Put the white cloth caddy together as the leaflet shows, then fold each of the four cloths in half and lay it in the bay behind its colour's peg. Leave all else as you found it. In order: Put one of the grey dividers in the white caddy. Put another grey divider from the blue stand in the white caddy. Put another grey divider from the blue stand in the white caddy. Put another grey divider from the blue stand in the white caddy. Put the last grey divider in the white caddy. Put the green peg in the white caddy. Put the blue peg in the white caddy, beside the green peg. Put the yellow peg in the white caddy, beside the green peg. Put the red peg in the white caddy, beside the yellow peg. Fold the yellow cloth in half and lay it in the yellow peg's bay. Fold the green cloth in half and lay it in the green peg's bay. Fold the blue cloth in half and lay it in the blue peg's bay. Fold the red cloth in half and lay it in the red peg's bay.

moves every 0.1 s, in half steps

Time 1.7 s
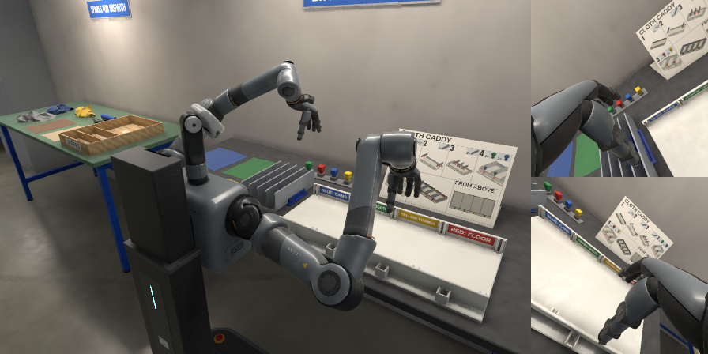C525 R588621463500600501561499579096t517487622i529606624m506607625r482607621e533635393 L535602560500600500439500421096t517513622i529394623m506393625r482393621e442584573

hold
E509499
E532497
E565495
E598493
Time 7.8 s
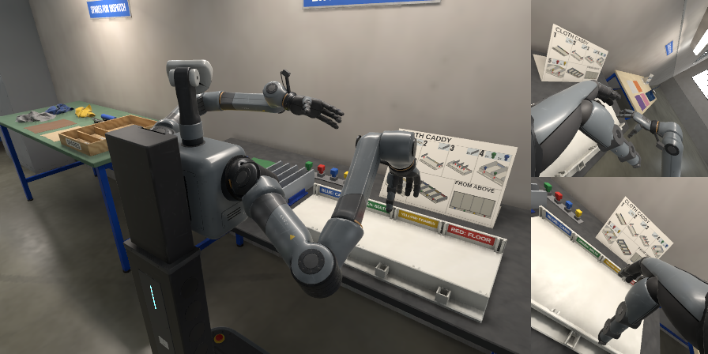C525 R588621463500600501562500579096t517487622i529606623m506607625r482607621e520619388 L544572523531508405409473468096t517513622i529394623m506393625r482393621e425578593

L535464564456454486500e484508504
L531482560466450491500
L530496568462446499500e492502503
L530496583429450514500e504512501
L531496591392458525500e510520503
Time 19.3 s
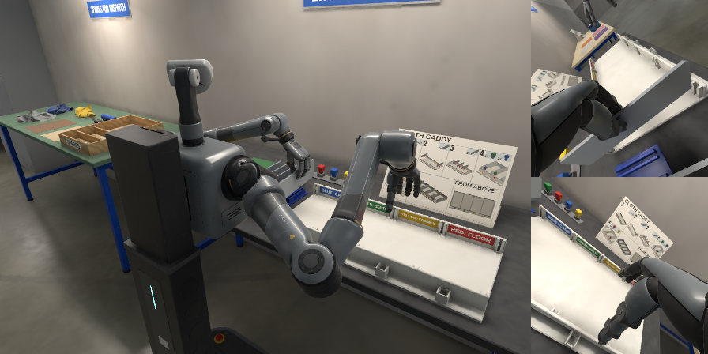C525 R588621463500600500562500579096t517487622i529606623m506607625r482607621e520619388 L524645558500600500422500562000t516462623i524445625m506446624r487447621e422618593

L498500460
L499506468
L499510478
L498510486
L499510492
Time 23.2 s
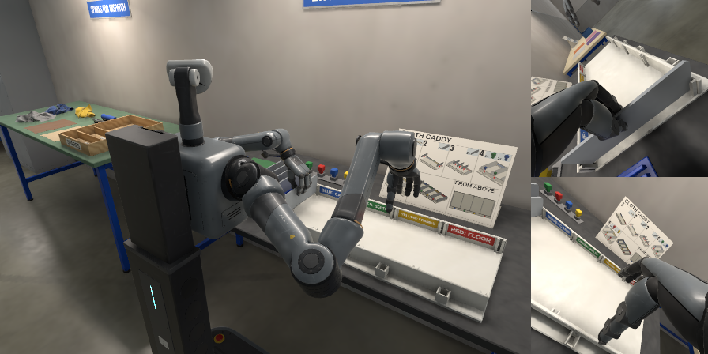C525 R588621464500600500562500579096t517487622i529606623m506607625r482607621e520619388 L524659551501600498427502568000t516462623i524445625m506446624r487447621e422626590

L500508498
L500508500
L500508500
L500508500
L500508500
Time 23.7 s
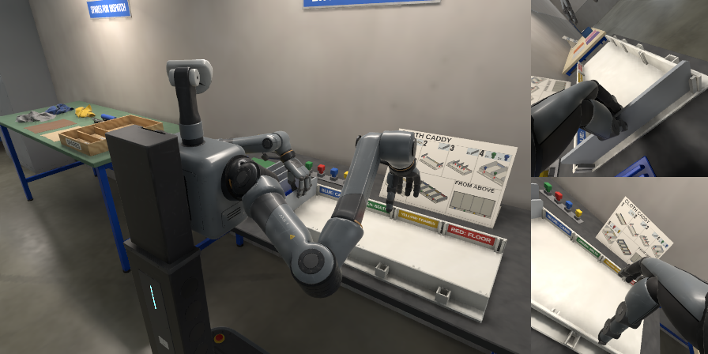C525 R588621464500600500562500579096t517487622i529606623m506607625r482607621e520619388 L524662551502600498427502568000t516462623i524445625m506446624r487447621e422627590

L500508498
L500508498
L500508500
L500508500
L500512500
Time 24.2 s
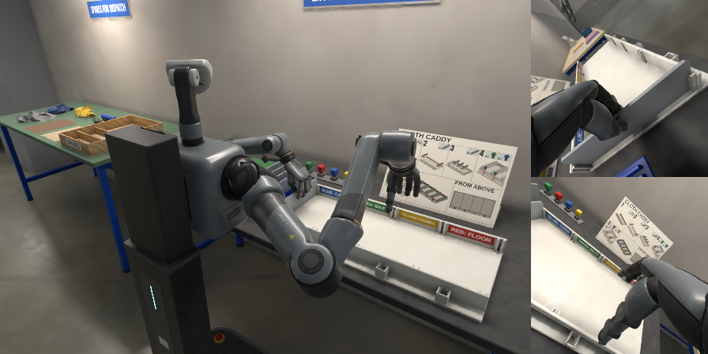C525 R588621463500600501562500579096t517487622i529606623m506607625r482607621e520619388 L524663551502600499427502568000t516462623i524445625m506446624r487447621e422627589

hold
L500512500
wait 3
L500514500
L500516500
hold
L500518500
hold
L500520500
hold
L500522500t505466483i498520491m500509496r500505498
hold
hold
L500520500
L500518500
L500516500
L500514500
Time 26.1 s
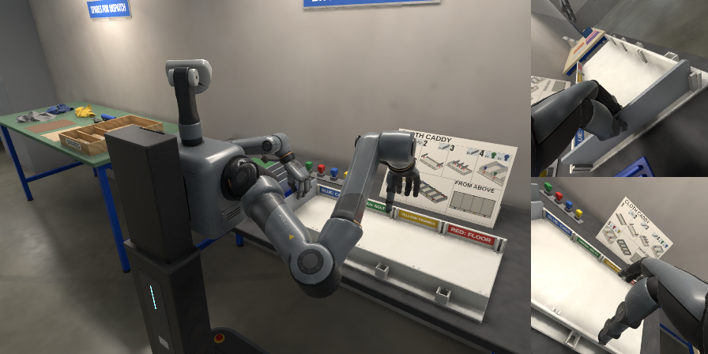C525 R588621463500600501562500579096t517487622i529606623m506607625r482607621e520619388 L524663551502600499427503568000t516462623i524445625m506446624r487447621e422628589

L500512500
L500510500
L500508500
L500506500
L500504500
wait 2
L500502500
L500500500
L500498500
L500496500
L500494500
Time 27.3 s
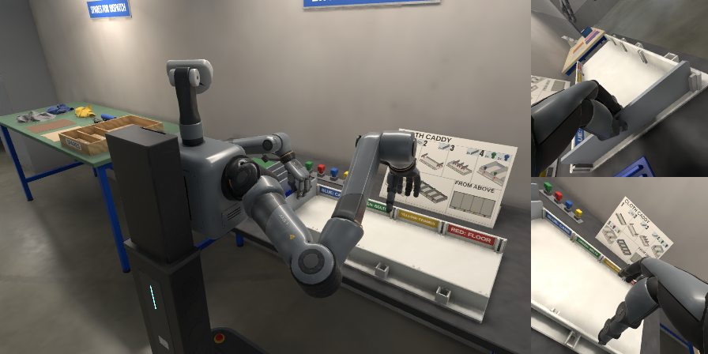C525 R588621463500600500562500579096t517487622i529606623m506607625r482607621e520619388 L524663551501600498427502568000t516462623i524445625m506446624r487447621e422627589

L500494500
hold
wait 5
L500502498
L500504498
L500506500
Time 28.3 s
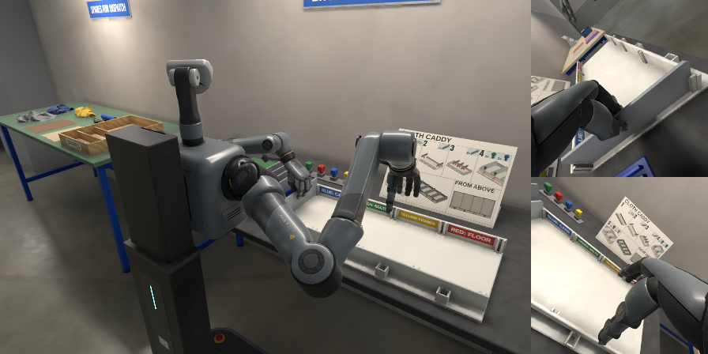C525 R588621464500600500562500579096t517487622i529606623m506607625r482607621e520619388 L524663551502600499427502568000t516462623i524445625m506446624r487447621e422627589

L500508500
L500506500
L500510500
L500512500
L500516500
L500518500
L500520500
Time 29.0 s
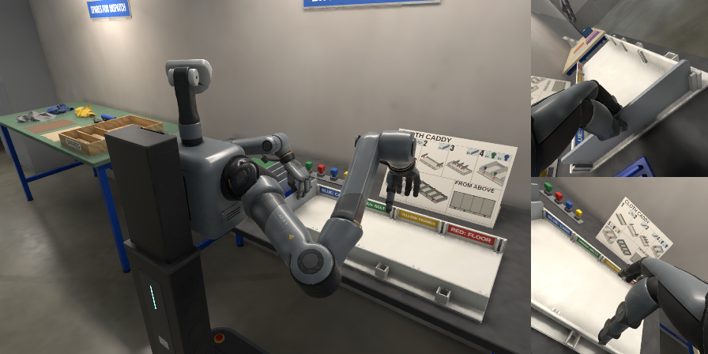C525 R587621463500600501561499579096t517487622i529606623m506607625r482607621e520619388 L524663551502600499427503568000t516462623i524445625m506446624r487447621e422628589

L500524500
L500526500
L500530500
L500532500
L500534500
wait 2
L500530500
L500526500
L500522500
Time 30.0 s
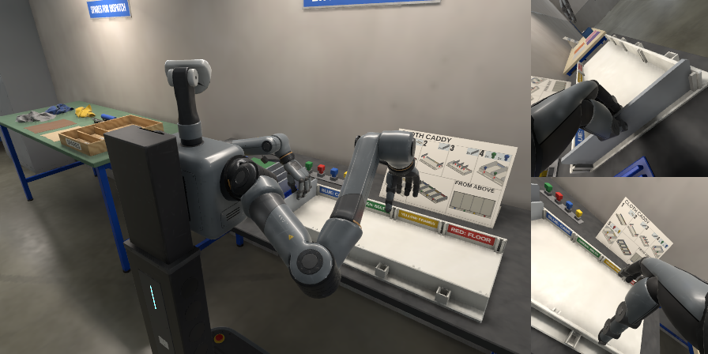C525 R587621463500600501562499579096t517487622i529606623m506607625r482607621e520619388 L524663551503600499427503568000t516462623i524446625m506446624r487447621e422628589

L500518500
L500514500
L500510500
L500506500
L500500500
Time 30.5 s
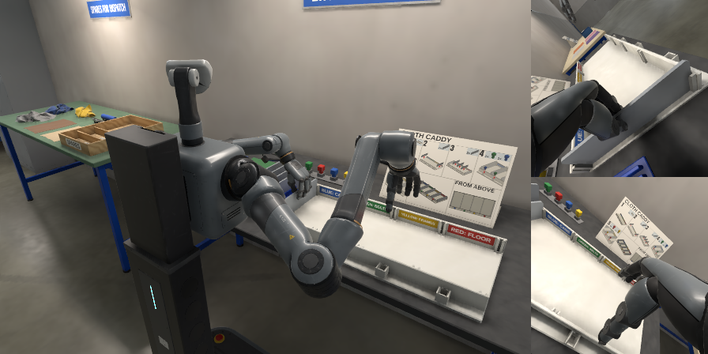C525 R588621463500600501562500579096t517487622i529606623m506607625r482607621e520619388 L524663551502600499427502568000t516462623i524445625m506446624r487447621e422628589

L500498500
L500494500
hold
hold
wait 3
L500502500
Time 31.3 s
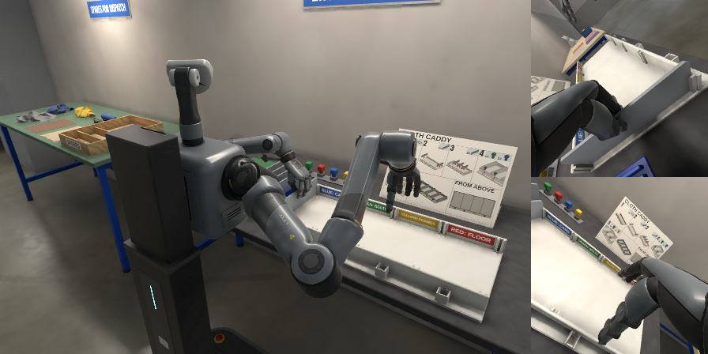C525 R588621463500600500562500579096t517487622i529606623m506607625r482607621e520619388 L524662551502600499427502568000t516462623i524445625m506446624r487447621e422627589

L500504500
L500506498
hold
L500504500
L500504500
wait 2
L500500500
hold
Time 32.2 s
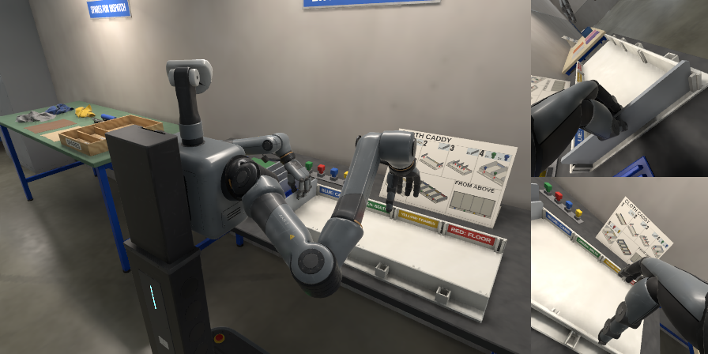C525 R588621463500600500562500579096t517487622i529606623m506607625r482607621e520619388 L524663551502600498427502568000t516462623i524445625m506446624r487447621e422628589

hold
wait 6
Re508524511
Re518546526
Re521554533
Re521554537
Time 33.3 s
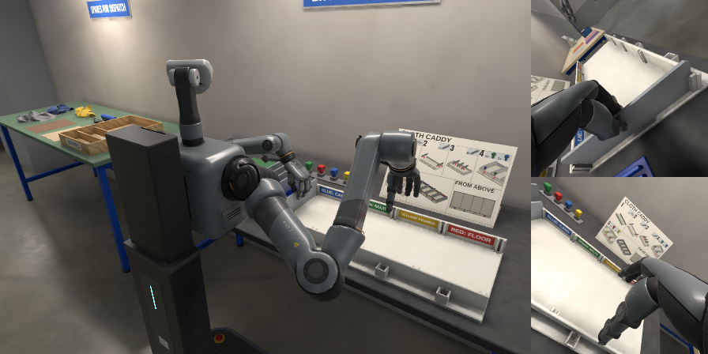C525 R588621463500600501562499579096t517487622i529606623m506607625r482607621e523627392 L524663551501600498427502568000t516462623i524445625m506446624r487447621e422628589

Re522550539
Re522546541
R497500507500498500500t500505501i499495501m500494500r500495500e517532532 Lt502482494i499510496m500505498r500503499
R492500517500494500500t500511502i499489501m500489500r501489500e508506511 Lt500499500i500501500m500501500r500501500
R487502524500492500500t500510501i499489501m500488500r501488500e504492497 Lt500501500i500499500m500499500r500499500
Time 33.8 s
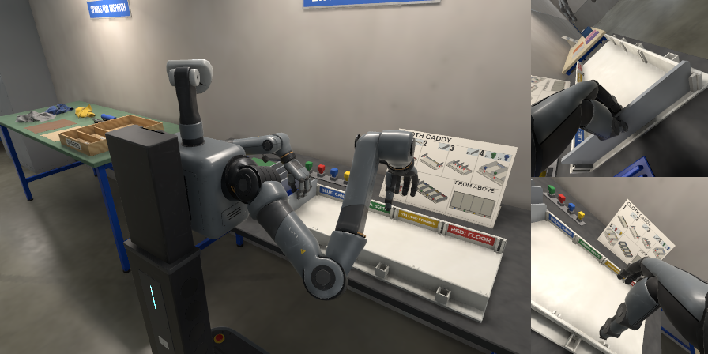C525 R587621466500600501559499581086t517495624i528597625m506599625r483599621e527636401 L524663551502600498427502568002t516464624i524444626m506445625r487447622e422628589

R482502531500492500500t500512500i499488500m500488500r501489500 Lt500501500i500498500m500498500r500498500
R479502537500490500500t500511500i499488500m500488500r501488500 L500494500t500501499i500498499m500497499r500497500
R478504544500486500500t500512500i499489500m500488500r501488500 L500480500t500502500i500497500m500497500r500497500
R474504548500486500500t500514500i499489500m500488500r501488500 L498462500t500507499i501492500m500492500r499492499
R471504553500484500500t500512500i499488500m500488500r501488500 L498446500t500508500i501491500m500492500r499490500
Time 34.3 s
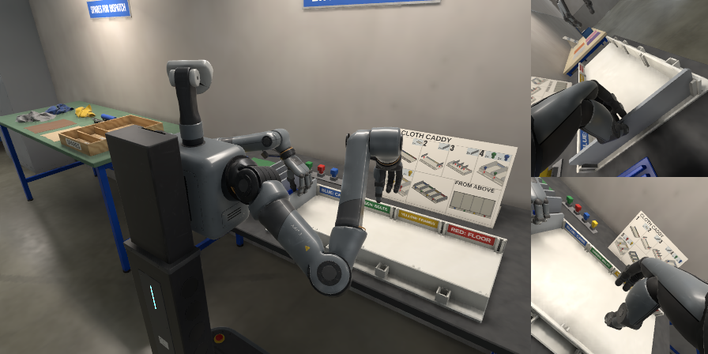C525 R580622477500600500550500587049t517514624i526579625m506580625r484580621e530635402 L524657551502600498427502568014t516469624i525438625m506439624r486440621e422626590

R468504557502482500500t500510500i499488500m500488500r501488500 L497434505t500506500r499492500
R467506563502482500500t500509500i499489500m500488500r501489500 L493430509i500497500m500497500
R463506570500480500500t500509500i499494500m500495500r500495500 L485436522
R460506572500478500500t500499500i500498500m500499500r500496500 L473452538
R458504577502478500500t500507498i499494498m500496499 L461468552500498500500
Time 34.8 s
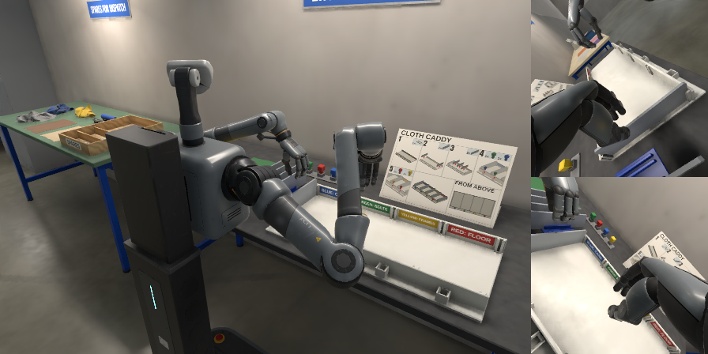C525 R571624496500600500532500595028t517523624i525567625m506568625r486567621e537631405 L520641557502600499427502568023t516473624i525433625m506434624r486434621e421619593

R456504577502478500500t500502500i500499500m500498500 L453478565500496502500t501500500
R456506577502476502500t500505499i500497499 L450484572500496502500
R458508577502476502500t501512498i500494499m500497499 L447488570500496502500
R460506576502478500500t500501500i500501500m500499500 L447488570
R458506577502478500500t500497501m500501500 L448488572502498502500e448482503
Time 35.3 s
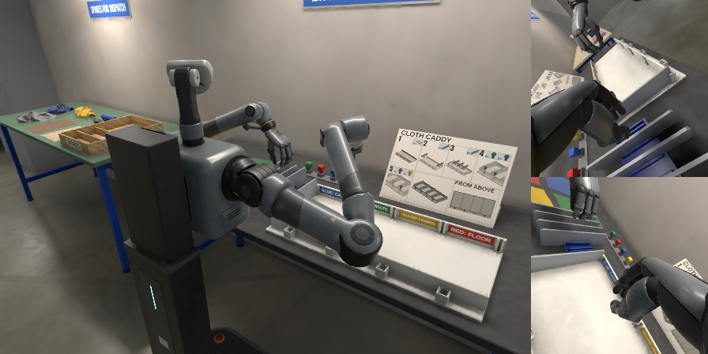C525 R559626517500600500511500599015t517532622i525563624m506565624r486566621e548622413 L505637576501600499424501565023t517473624i525433625m506434624r486434621e406617595

R456506577502476500500 L448488572502496502500
R458506577502476500500 L446488572500496502500
R458506577502478502500 L445490570500496502500
R459506579502478502500 L445492568500496502500
R458504577502478500500 L441496565500494502500
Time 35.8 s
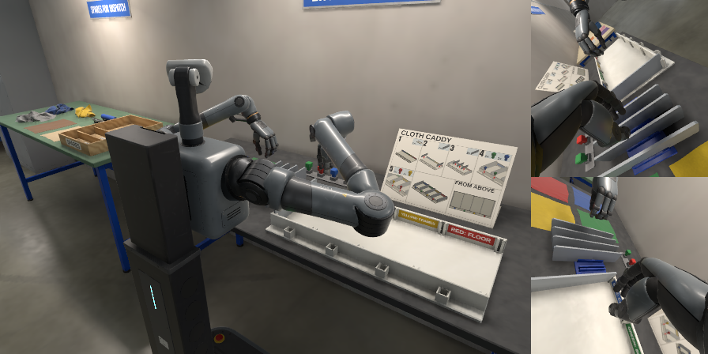C525 R548628539500600499489501599022t517528623i525565624m506566624r486566621e559612429 L490634596500600500422500562023t517473624i525433625m506434624r486434621e392613594

R454504577502476500500 L436498564500494502500
R450506574502476500500 L434498562500492500500
R447506570502478500500e509530590 L434500560500492500500e452482489
R443506569502478502500e501536591 L434500562500492502500
R443506565502478500500e494528588 L436498560500492502500
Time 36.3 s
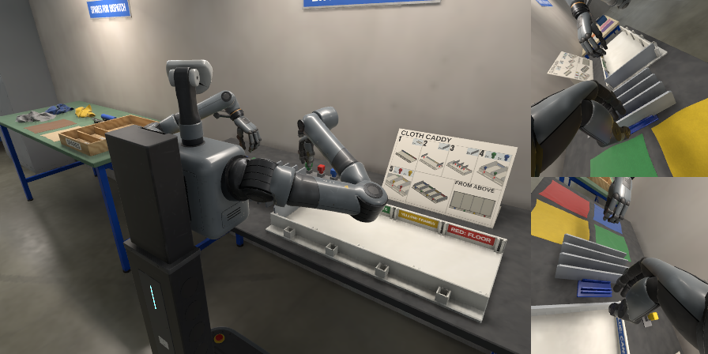C525 R534630558499600499468500595022t517528623i525565624m506566624r486566621e563618454 L472634613500600500417500556023t517473624i525433625m506434624r486434621e379609591

R441506565502478500500e492516584 L434500560500492500500
R440508563502478500500 L434500560500494500500
R440506563502478500500 L434500560500494500500
R440506563502480500500 L436500560500492500500
R440508563502480500500 L439502555500492502500
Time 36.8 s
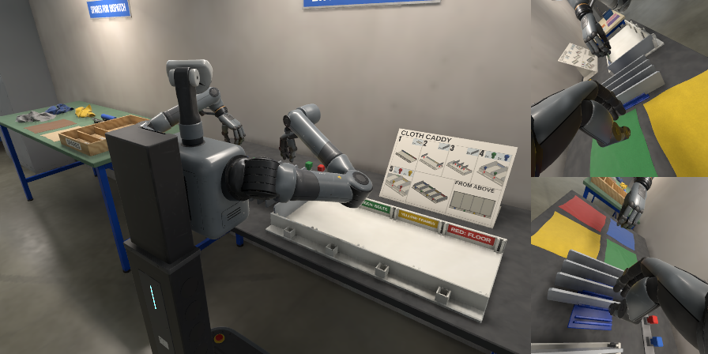C525 R517632576500600500449500586022t517528623i525565624m506566624r486566621e559620477 L454634630501600500414501550023t517473624i525433625m506434624r486434621e371606588

R440508563502478502500 L446500550500494502500
R440508563500478502500 L455500541500496502500
R442508563500478500500 L466500531500496500500
R442508561502478500500 L478500519
R440508561502480500500
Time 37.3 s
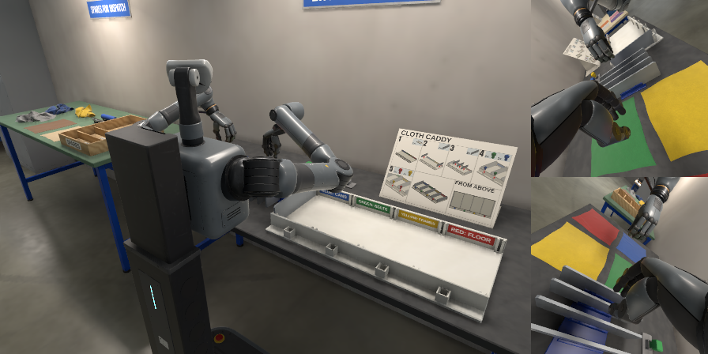C525 R501635594500600499432500573022t517528623i525565624m506566624r486566621e550618498 L444634638501600500412501547023t517473624i525433625m506434624r486434621e370605587

R446510558502482500500
R453514551502482500500
R463522540502486502500
R472530528502490502500
R482538519502494500500
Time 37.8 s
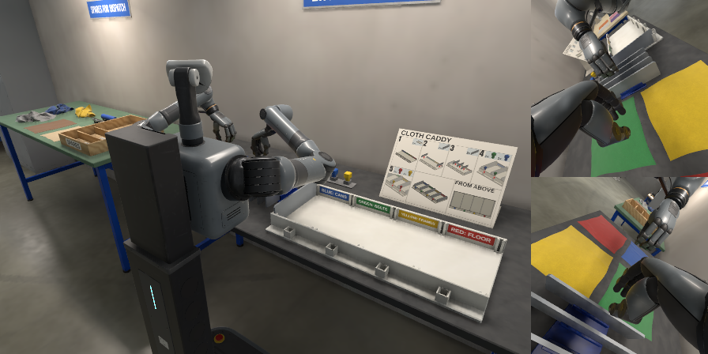C525 R490641606500600500423500564022t517528623i525565624m506566624r486566621e538616511 L444634638500600500412500547023t517473624i525433625m506434624r486434621e370605587

R491542509
R497544505
R498540500
R500536500
R500530500500498502500
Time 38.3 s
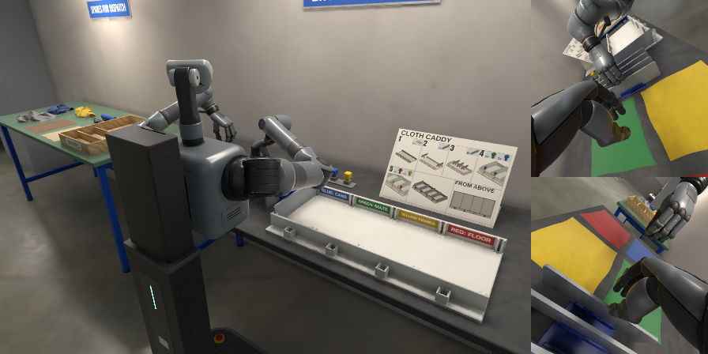C525 R489652607500600500422500563022t517528623i525565624m506566624r486566621e536621511 L444634638500600500412500547023t517473624i525433625m506434624r486434621e370605587

R500522498
R500510500500500500500
hold
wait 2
R502500498
R504504497
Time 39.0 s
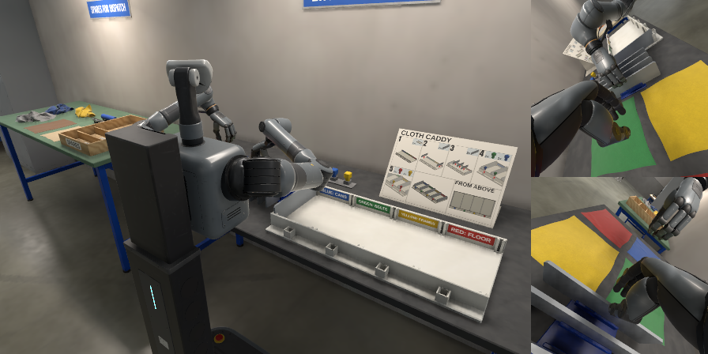C525 R489654606500600500422500563022t517528623i525565624m506566624r486566621e536623510 L444634638500600500412500547023t517473624i525433625m506434624r486434621e370605587

R506508499500502500500
R508508499
R508508497
R504510497
R502510500500502498500
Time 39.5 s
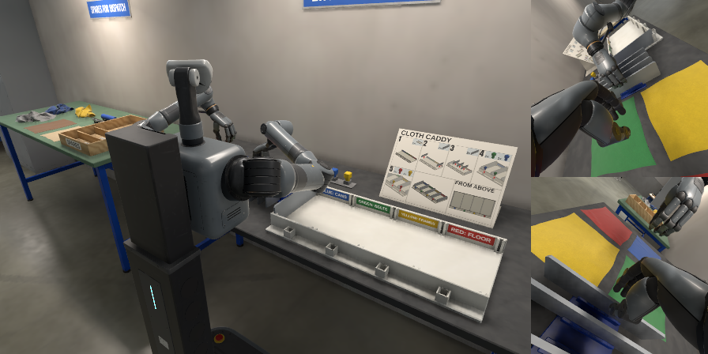C525 R491656606500600500423500564022t517528623i525565624m506566624r486566621e537624509 L444634638500600500412500547023t517473624i525433625m506434624r486434621e370605587

R502510500
R500510500
R500512500
R500512498
R500510498
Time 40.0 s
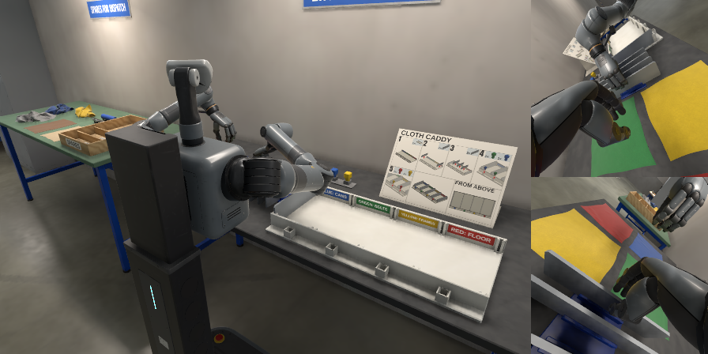C525 R491660606500600500423501564022t517528623i525565624m506566624r486566621e536625509 L444634638500600500412500547023t517473624i525433625m506434624r486434621e370605587

R500510500
R500512500
R500512500
R500510500
R500510500
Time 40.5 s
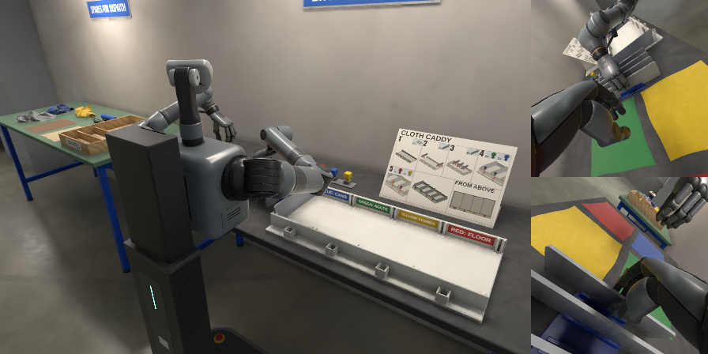C525 R491663606500600500423501564022t517528623i525565624m506566624r486566621e536626508 L444634638500600500412500547023t517473624i525433625m506434624r486434621e370605587

R500510500
R500510500
R500508500
hold
R500502498
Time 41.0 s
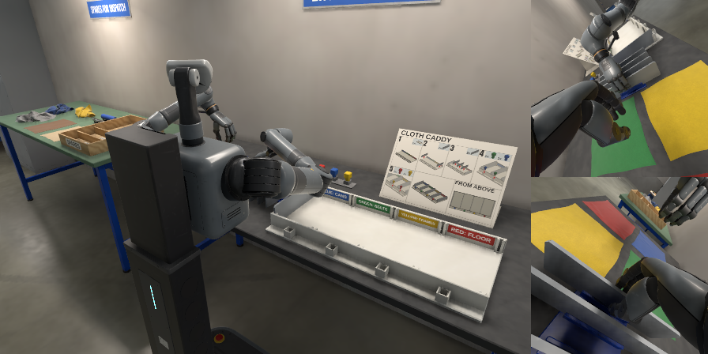C525 R491665606501600500423501564022t517528623i525565624m506566624r486566621e536627508 L444634638500600500412500547023t517473624i525433625m506434624r486434621e370605587

hold
hold
Rt500502500i500499500m500498500r500497500
R502500500500500502500t500505500i500496500m500495500r500494500
hold
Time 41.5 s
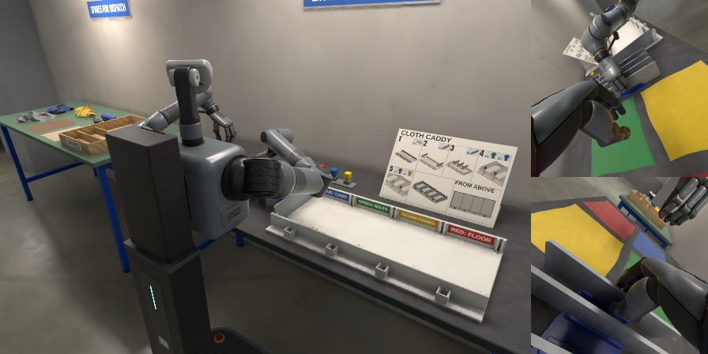C525 R491665606500600500423500564016t517531623i525563624m506563624r486562621e536627508 L444634638500600500412500547023t517473624i525433625m506434624r486434621e370605587

R502500500t500504500i500496500m500495500r501494500
Rt500504500i500496500m500495500r501494500
Ri500496500m500495500r501494500
Rt499504500i500496500m500495500r501494500
Rt499504500i500496500m500495500
